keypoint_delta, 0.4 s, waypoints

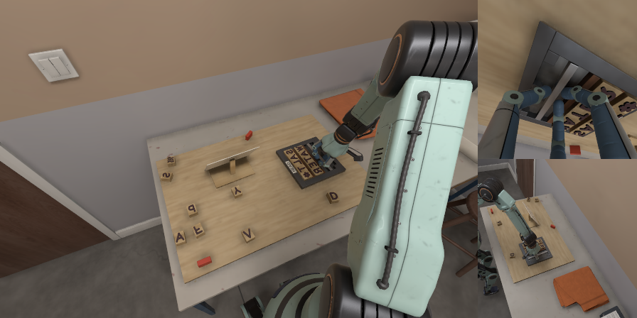R 325 677 531, -13 98 17, -92 -6 -38, 17, tips 0 -20 146, 12 8 144, -11 9 144. Base. Camera 711, 0 79 62, 100 0 0

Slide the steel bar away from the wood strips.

R484497511533500487524507483t500495500i503502501m497501500 B500500500
